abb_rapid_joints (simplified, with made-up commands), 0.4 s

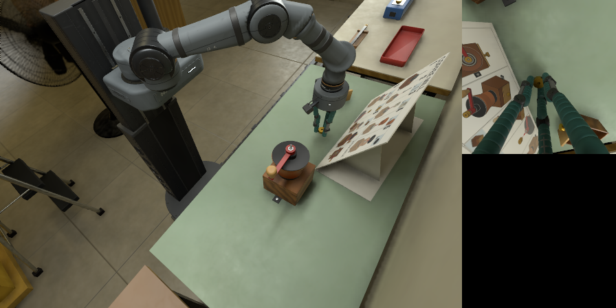R joints 13 -56 74 60 -14 53 -84, 565 288 45, 0 0 -100, -92 -38 0, 23. Torso joints 857. Base. Camera 754 -335 759, -46 40 -80, 78 61 -15
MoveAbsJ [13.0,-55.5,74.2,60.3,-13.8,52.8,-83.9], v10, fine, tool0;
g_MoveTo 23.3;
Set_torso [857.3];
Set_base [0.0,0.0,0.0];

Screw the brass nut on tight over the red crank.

MoveAbsJ [22.7,-61.0,59.7,72.8,-14.5,55.8,-101.2], v300, fine, tool0;
g_MoveTo 17.5;
